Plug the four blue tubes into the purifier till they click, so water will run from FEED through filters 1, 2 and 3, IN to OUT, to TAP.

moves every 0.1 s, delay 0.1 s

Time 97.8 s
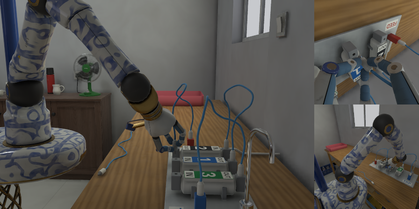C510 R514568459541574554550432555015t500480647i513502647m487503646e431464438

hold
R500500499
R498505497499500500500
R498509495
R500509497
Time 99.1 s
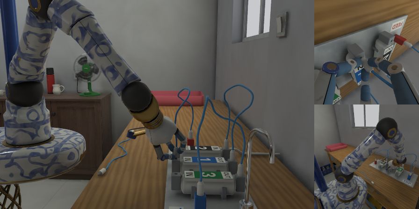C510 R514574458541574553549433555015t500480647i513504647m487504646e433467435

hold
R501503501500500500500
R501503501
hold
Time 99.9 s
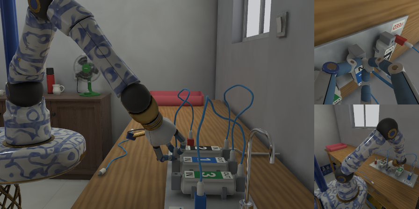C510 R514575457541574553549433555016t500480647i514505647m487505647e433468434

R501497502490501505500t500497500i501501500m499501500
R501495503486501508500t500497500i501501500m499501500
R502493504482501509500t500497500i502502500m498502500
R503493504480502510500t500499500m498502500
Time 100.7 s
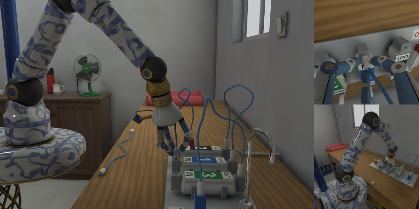C510 R515572459524596514561474575025t500478647i518508647m482508647e438459461

R502496502486502506500i500502500m500502500
R501498501492501504500
R500499501
hold
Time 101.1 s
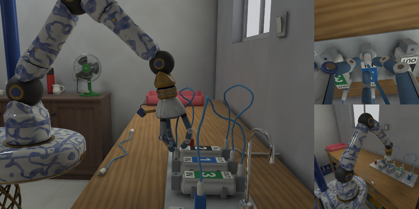C510 R515570459517598498564490577027t500478647i519511647m482511647e440459472

R500500500499500500500
hold
hold
hold
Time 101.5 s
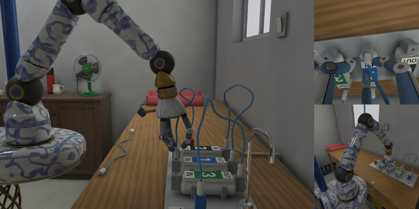C510 R515570459517598497564491577027t500478647i518511647m482511647e440459472

R499500501t500502500i499499500m502499500
R498500502t500507500i494496500m505497500
R499499502t500510500i491495500
Rt500505500i495498500m505497500
R500500500t500504500i495498500m505497500
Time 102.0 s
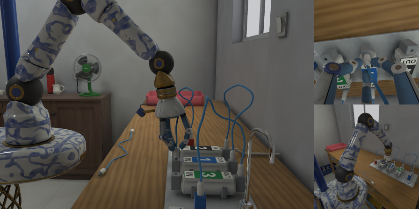C510 R515570460517598497564491577016t500485647i514508647m485509647e440458473

Rt500510495i487492492m515491492
R499501499t500502500i498499500m503498499
R499503499t500504499i494497497m507497497
R499506499i494497497m506497497
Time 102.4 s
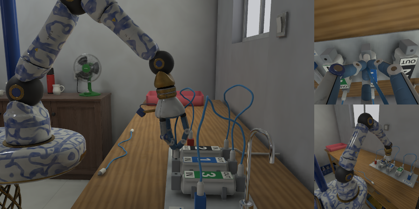C510 R515570460517598497564491577004t500491645i509505646m490505646e440458473

R500509500
R500512500m507497497
R500514500
R500514500
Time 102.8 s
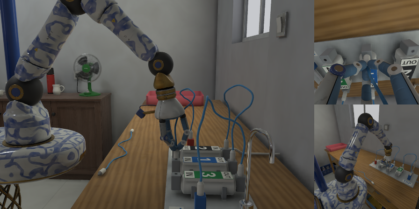C510 R515571460518598497564491577003t500492645i509505646m491505646e440459473

R500512500
Ri493496497
hold
Rt500502499m507496497
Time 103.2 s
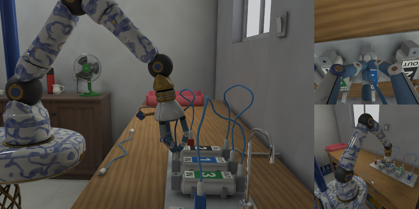C510 R515573460518598497564491577004t500492645i509506646m491505646e441459472

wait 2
R500506500t500501500i495497498m506497498
R499501499500500500500t500496501i500500499m500500499
R499500499t500491502i506503501m494504501
R498499499t500489502i508504501m492505501
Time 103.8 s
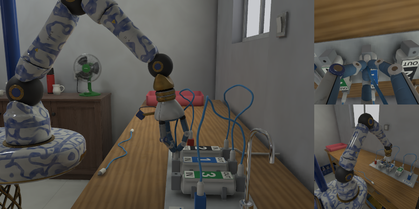C510 R515572459518598497564490577006t500489645i510506646m490506646e440459472

R497497497i508504501m493504501
R495494494t500497500i504502501
R491492490i501501500m499501500
R486490486499499501500
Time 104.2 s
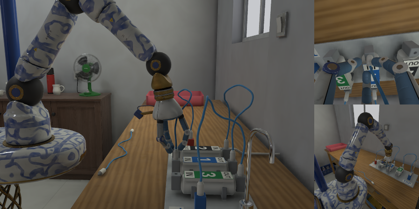C510 R512570457518598497563490577024t500481647i517510647m482510647e438457471

R480490486497499503500e487492504
R475490490494498505500
R470492500491497507500
R466494510487496509500
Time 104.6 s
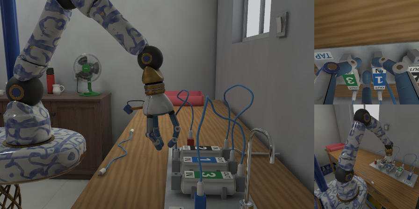C510 R504566452514599492562498579023t500481647i517510647m483510647e433455473

R463497522484494512500
R460500532480493515500
R459505537478493516500
R459509538478492516500
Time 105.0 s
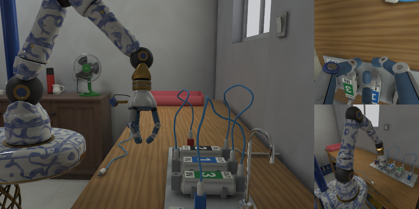C510 R487566461499595468552527581023t500481647i517510646m483510647e427451482

R460515539478492517500
R462521538478492517500
R465526535478492516500
R470528529481493514500
